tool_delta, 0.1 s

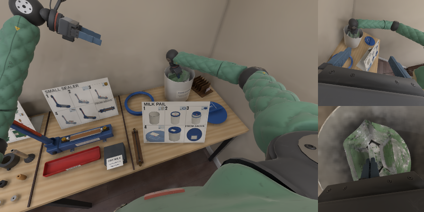R 158 680 865, 32 94 14, 40 0 -92, 2. L -249 245 555, 83 52 20, 36 -22 -91, 110. Base. Head -20 50. Camera 876, 0 77 63, 100 0 0

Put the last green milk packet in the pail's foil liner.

R497493508500500500503 L500500500500500500500 B500500500
